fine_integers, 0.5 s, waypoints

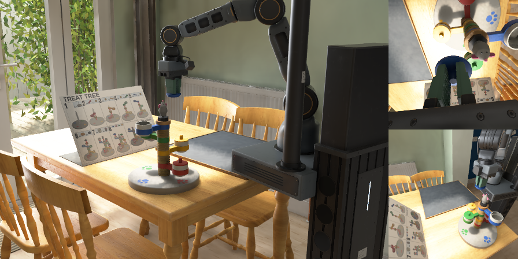R 390 291 333, 0 -1 -100, -20 98 0, 13. Base. Camera -903 1136 592, 78 -57 -25, -59 -81 0
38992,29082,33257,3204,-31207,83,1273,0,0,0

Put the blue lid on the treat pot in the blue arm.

36950,41291,32602,6388,-30672,44,557,14,7,1
